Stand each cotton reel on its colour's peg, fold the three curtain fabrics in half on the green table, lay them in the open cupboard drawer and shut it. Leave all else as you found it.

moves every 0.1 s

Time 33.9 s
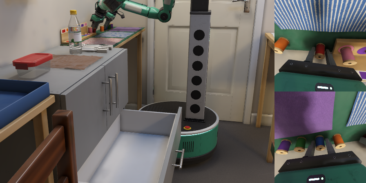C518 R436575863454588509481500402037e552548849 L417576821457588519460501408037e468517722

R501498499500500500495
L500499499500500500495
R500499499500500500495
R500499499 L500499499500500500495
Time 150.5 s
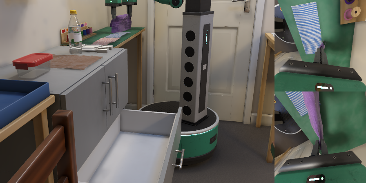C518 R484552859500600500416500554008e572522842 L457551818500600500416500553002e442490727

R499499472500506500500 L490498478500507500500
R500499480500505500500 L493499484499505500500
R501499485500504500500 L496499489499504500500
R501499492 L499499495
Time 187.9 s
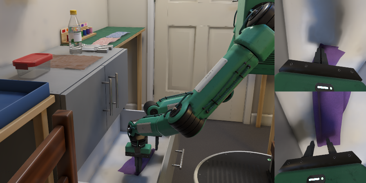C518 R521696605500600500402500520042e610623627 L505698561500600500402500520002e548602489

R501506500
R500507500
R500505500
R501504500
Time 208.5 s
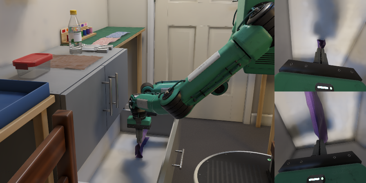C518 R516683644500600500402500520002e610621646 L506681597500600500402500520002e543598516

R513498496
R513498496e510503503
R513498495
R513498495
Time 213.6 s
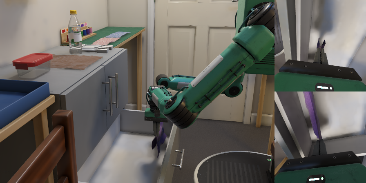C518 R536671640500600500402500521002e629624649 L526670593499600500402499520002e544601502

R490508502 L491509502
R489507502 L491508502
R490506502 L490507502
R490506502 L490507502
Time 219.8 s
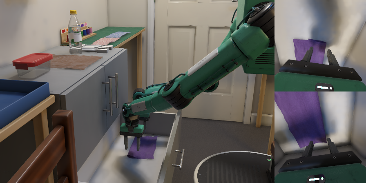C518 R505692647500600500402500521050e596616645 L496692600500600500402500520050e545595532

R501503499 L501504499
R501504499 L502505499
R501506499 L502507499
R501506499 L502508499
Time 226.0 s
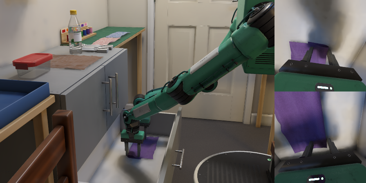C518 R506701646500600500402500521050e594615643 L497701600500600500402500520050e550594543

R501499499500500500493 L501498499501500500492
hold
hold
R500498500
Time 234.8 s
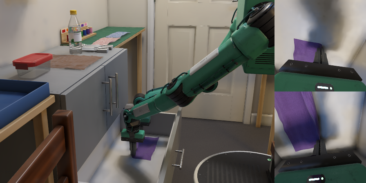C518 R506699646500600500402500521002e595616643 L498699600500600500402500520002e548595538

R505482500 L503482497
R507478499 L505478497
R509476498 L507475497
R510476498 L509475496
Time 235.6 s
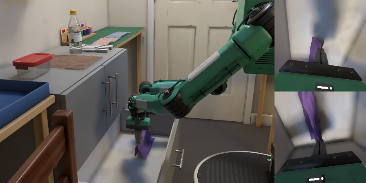C518 R515681645500600500402500520002e608620646 L505680597500600501402500520002e543598516

R516479496e514503505 L516479495e494498484
R517480496 L517480495
R517481496 L517481495
R516484496 L516484496
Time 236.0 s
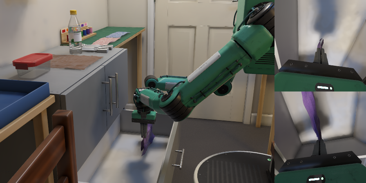C518 R522672643499600500402499520002e615622648 L512672596500600501402500520002e541597509

R514486497 L513486496
R511490498 L510489497
R507492499 L508492498
R504496499
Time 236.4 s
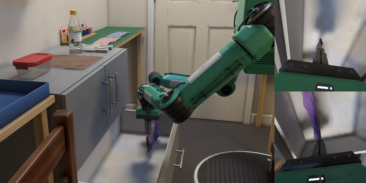C518 R526668642499600500402500520002e619623648 L517667595500600501402500520002e541597505

hold
hold
hold
hold
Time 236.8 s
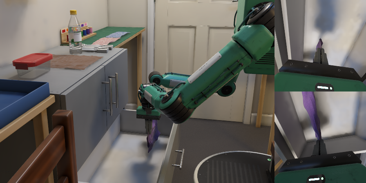C518 R527667642500600500402500520002e620623648 L517667595500600501402500520002e541597505

hold
hold
R503499500 L503500499
R507500499 L507500498
R511501498 L510501497
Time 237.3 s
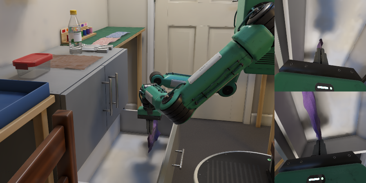C518 R529668642500600500402500520002e621623648 L519667594500600501402500521002e542598505

R512503498 L512503497499500500500
R510507499 L510508497
R506511499 L506512498
R497513501 L497513500
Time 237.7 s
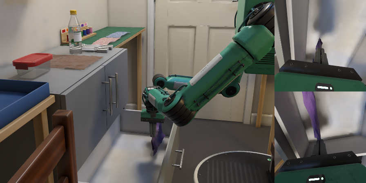C518 R532672641500600500402500520002e625624648 L522672594500600500402500520002e543600504

R490513503 L490513502
R487512504 L486512503
R486511504 L485512503
R486511503 L485511503
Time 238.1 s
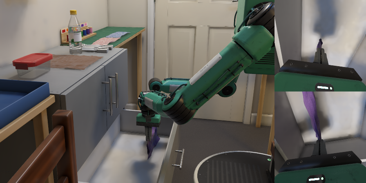C518 R526677643500600500402500520002e620623647 L516677595500600500402501521002e544600508

R485511503 L485511503
R485511504 L484511503
R484511504e481495502 L484511503
R485511504 L485511503
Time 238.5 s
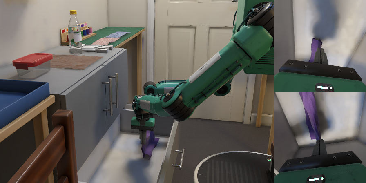C518 R519683644500600500402500520002e613622646 L509683597501600500402501521002e544599514

R486511504 L485511502
R486512503 L485512503
R487513504 L486513502
R487513504501500500500 L487513502
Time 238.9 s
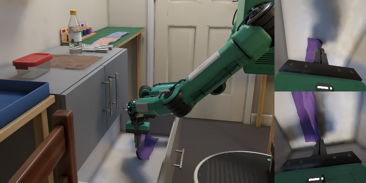C518 R513689645500600500402500520002e606620646 L503689598501600500402501521002e544598521

R488514503 L487514502
R488513503 L487514503
R489513503 L487513503
R489512503 L489512502
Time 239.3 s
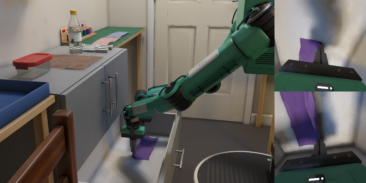C518 R507695646500600500402500520002e599617644 L497695599501600500402501521002e546596532

R491510502 L491510501
R494507502 L493507501
R496504502 L496504500
R498502501 L498501499
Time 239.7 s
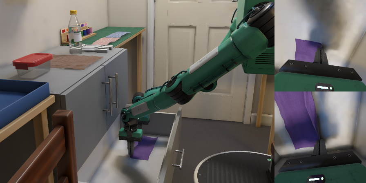C518 R505698647500600500402500520002e594615643 L495698600500600500402501521002e548593542

hold
hold
hold
R500498500500500500510 L500498499500500501510
R499498501500500500520 L499498499500500501520
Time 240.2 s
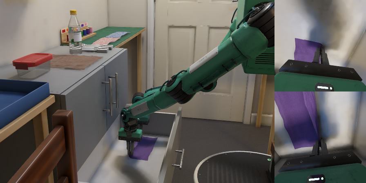C518 R504698647500600500402500520019e593615643 L494699600500600500402500521017e549593543

R497498501 L498498500500500500500
R495498500500500500505 L496497501500500500505
R494497500 L496496501
R495496501 L498496500
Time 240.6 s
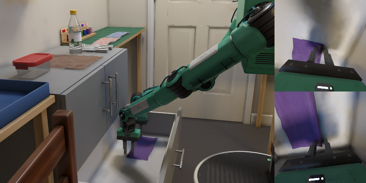C518 R502698648500600500402500520027e591613643 L492698600500600500402500521028e550590549

R495495501 L500496499
R495495500
R497496500
hold
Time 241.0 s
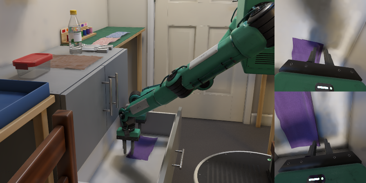C518 R500697648500600500402500520027e589612643 L492698600500600499402500521028e549589549

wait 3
L501497499
R500498499e499502502 Le496506490
Re501507503 Le491514478
Re503513502 Le489519473
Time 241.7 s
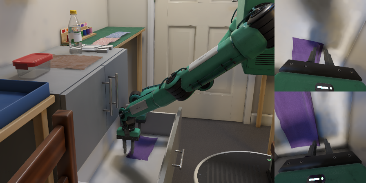C518 R500697648500600500402500520027e590614644 L492698600499600499402500521028e548592544

Re503516502 Le489519476
Re503518503 Le491519479
Re503518503 Le492518483
Re502517502 Le493515487
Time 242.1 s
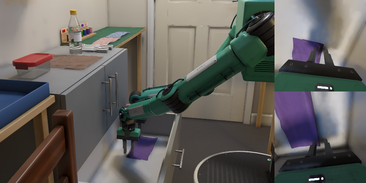C518 R500696648500600500402500520027e592622645 L492698600499600499402500521028e543601534

R501499500e501513501 Le495512492
Re500509501 L500499499e497508496
Le499504500
hold
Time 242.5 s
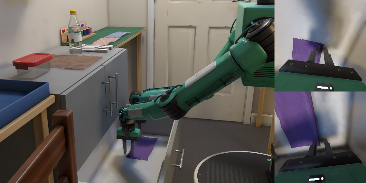C518 R501697648500600500402500520027e593626646 L492697600500600499402500521028e542605530

hold
R501500499500500500503 L502500499
R503500498500500500508 L503500499500500500506
R506500498 L503499499
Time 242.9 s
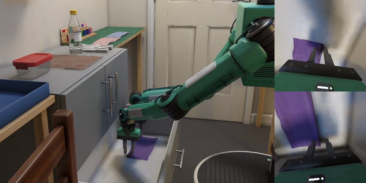C518 R501697648500600500402500520035e593626646 L493698600500600499402500521031e542605530

R507499498500500500507 L503499499500500500508
R508499498 L504500499
R510500498500500500508 L505500499
R510501498 L505501499501500499500
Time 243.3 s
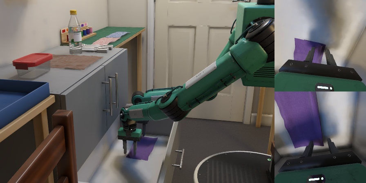C518 R504697647500600500402500520050e597628646 L494698600500600499402500521039e542606529

R509502497 L504502499
R507504498 L503503499500500500500
R504505499 L502503500
R502504500 L501502500
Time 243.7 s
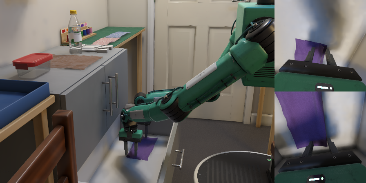C518 R507699646500600500402500520050e600629646 L495699599500600500402500521039e543606529

R502503499 L501501500
hold
hold
R500499500
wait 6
L500500499
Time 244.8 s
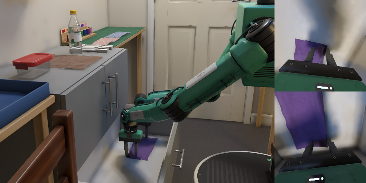C518 R508700646500600500402500520050e600630645 L495700600500600500402500521039e543607529

R500501500 L500501499
R500502500 L501502500
R501502499 L501502500
R501502499 L500502499
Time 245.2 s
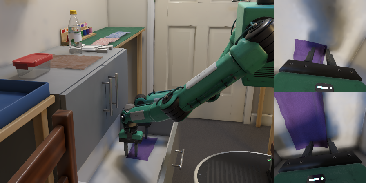C518 R508701646500600500402500520050e600630645 L495701600500600500402500521039e543607530

R500502500 L500502499
R500502500
R500503500
R501503500500501501494 L501502499500500500497
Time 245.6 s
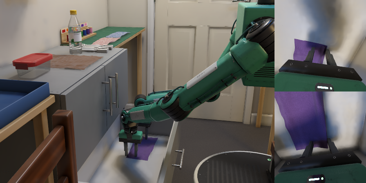C518 R507701646501600500402501520051e599629645 L495701600500600500402500521039e544606531

R502502499 L502502499
R503502499501500500496 L502502499500500500497
R504502499 L503502498
R504502499500500501496 L503502498500500500497
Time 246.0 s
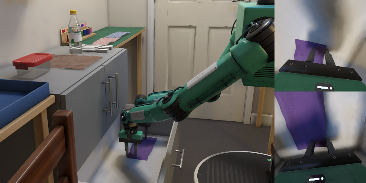C518 R508701646500600500402500520041e600630645 L495701600500600500402500521033e544607530

R504502499 L503502498
R504502499500500500496 L503502498500500500497
R505503499 L503502498
R504502499500500500496 L503502498500500500496
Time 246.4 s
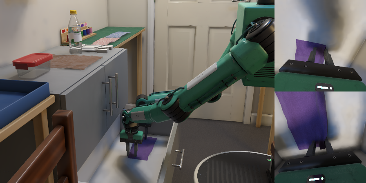C518 R509701646500600500402500520032e601630645 L496701599500600500402500521028e544607529

R504502499 L504502498
R504503499500500500496 L504502498500500500497
hold
R504502499501500500496 L503502499500500499496
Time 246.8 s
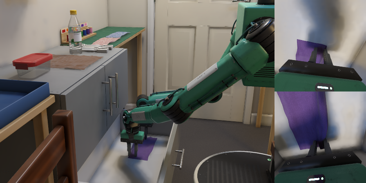C518 R510701646500600500402500520024e602631645 L497701599500600500402500521022e544608528

R505502499 L503502499
R504502499500500500496 L503502498500500500496
R504503499 L504502498
R504503500500500500495 L504502498500500500497
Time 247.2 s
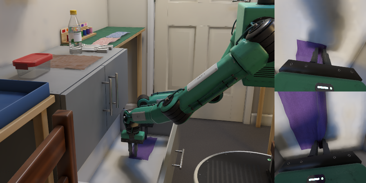C518 R511701645500600500402500520016e603631645 L498701599500600500402500521015e544608527

R505502499
R506503499500500500494 L503502498499500499494
R506503499500500500494 L505502497499500499494
R506503500500500499495 L506503497500500500500
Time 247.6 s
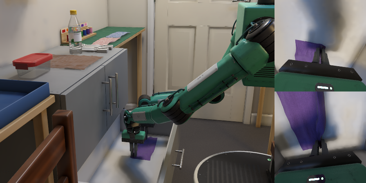C518 R512701645499600500402499520010e605632645 L499701599500600500402500521007e544608527

R505503500500500499495
R503502500
hold
R502503500
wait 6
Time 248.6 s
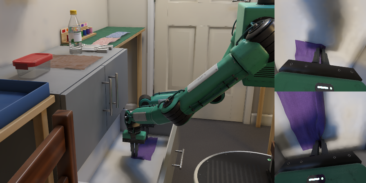C518 R513701645500600500402500520009e605632645 L499701599500600500402500521007e544609525

R502499500 L502499498
R503495500 L502495498
R502489500 L502489499
R501484499 L502483499500500500495
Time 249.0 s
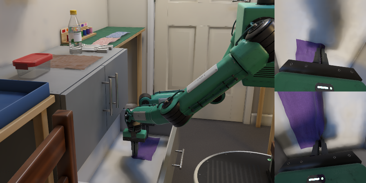C518 R513698645500600500402500520008e606632645 L500698599500600500402500521004e543609523

R503480499 L504479499
R504477499501501500500 L507477498500499500500
R506476498 L509477497
R507477497 L511478498
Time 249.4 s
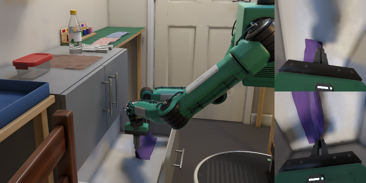C518 R515689645500600501402500521008e609633646 L503688598500600500402500520002e541608517

R508478497 L512479497
R510478497 L513479497
R512479497 L514480496
R512480497 L516481497
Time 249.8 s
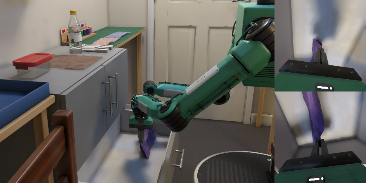C518 R520680644500600501402499521008e612634647 L509679597500600500402500520002e540608511

R514481497e509501505 L517482496
R516483496 L518483496
R518485495 L519485495
R518486495 L519487495
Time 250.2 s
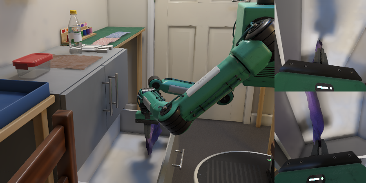C518 R527673642500600501402500521008e618635648 L517673595500600500402500520002e540609506

R516488496 L518488495e498499493
R515490496 L515490496
R511493497 L511492498
R508495498 L508495498
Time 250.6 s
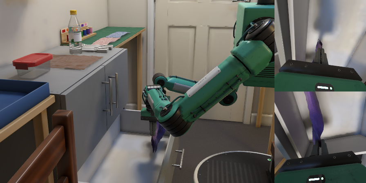C518 R532669641500600501402500521008e623636648 L522669594500600500402500520002e540608502

R505497499 L505497499
L502499499
hold
hold
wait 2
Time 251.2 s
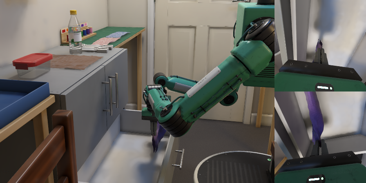C518 R533669641500600501402500521008e624636648 L523669594500600500402500520002e540609502

R499502500 L499501500
R497504500 L497504501
R496507500500499500500 L495507501
R495509501 L493509501
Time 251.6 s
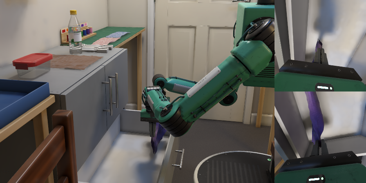C518 R532671641500600501402500520008e623636648 L521671594500600500402500520002e540609503

R495513501 L491511502
R493514501499500500500 L490513503
R492515502 L489514503
R491514502 L488513502
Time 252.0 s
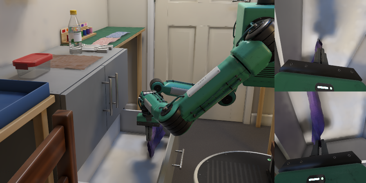C518 R528678642501600500402501520008e621636647 L517677595500600500402500520002e541609506

R491513502 L488512502
R489512502 L487511503
R488511502 L486511504
R488511503 L486511503
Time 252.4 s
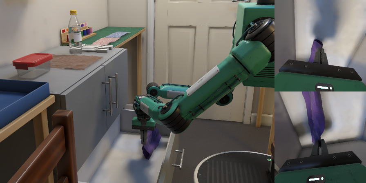C518 R523684643501600500402501520008e617635646 L511683596500600500402500520002e541609510

R488511503 L487511503
R488511503 L487511503
R488511503 L487511503
R488511503 L487512503
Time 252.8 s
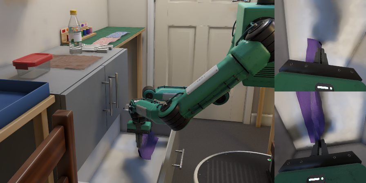C518 R518689644501600500402501520008e612634646 L505688598500600500402500520002e541609515

R489512502e487496502 L487512502
R489512502 L488512502
R489512502 L488513502
R488511502 L489513502
